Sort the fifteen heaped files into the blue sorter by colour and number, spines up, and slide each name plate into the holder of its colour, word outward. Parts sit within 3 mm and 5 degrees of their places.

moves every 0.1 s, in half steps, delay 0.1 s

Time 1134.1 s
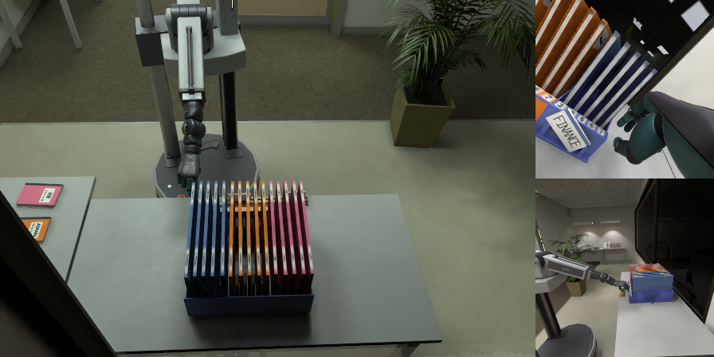C550 R448813493498593463496463407017t515531622i524563623m506564623r491531578l482532570e446767559

R611508542524492500500
R596506545524492498500
R582504546524492498500
R569504537522492498500
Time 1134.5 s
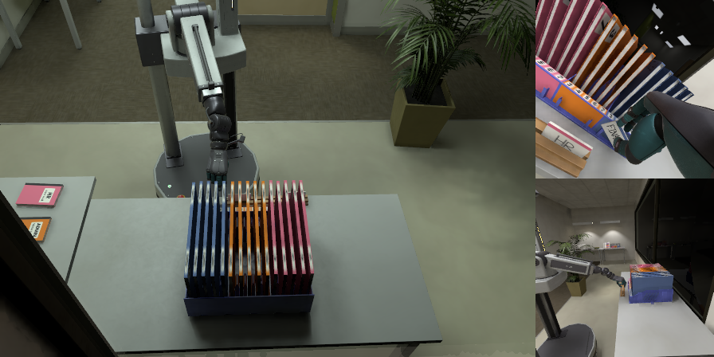C550 R471815503499598479501479402017t515531622i524563623m506564623r491531578l482532570e461763562

R562508522520494498500
R548508506516494497500
R522504500
hold
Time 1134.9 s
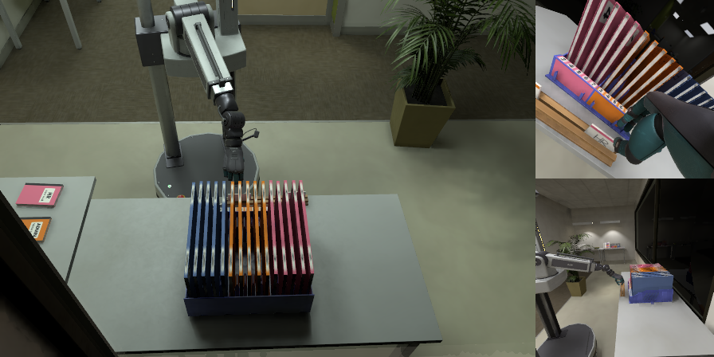C550 R483817507500600491506491401017t515531622i524563623m506564623r491531578l482532570e468761560

R498500498500500500500
hold
hold
R497528484
